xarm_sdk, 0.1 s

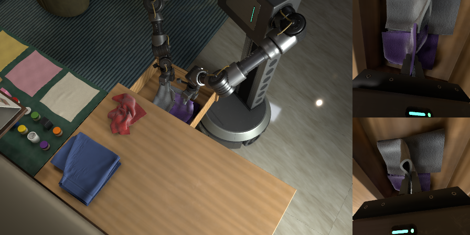R 498 -114 774, 14 26 -95, -84 -47 -26, 5. L 460 14 767, 29 -7 -95, -92 -29 -26, 7. Base. Camera 1009 827 2482, -23 -39 -89, -83 55 -3
right.set_servo_cartesian([498.2, -114.1, 774.1, -165.0, 8.9, -58.4])
right.set_gripper_position(39)
left.set_servo_cartesian([459.8, 14.2, 767.4, -164.9, -8.7, -74.9])
left.set_gripper_position(55)
base.move(0.0, 0.0, 0.0)

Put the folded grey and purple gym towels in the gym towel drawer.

right.set_servo_cartesian([487.4, -119.5, 760.9, -164.4, 8.9, -58.3])
right.set_gripper_position(27)
left.set_servo_cartesian([450.9, 9.8, 754.2, -163.8, -8.5, -75.0])
left.set_gripper_position(37)
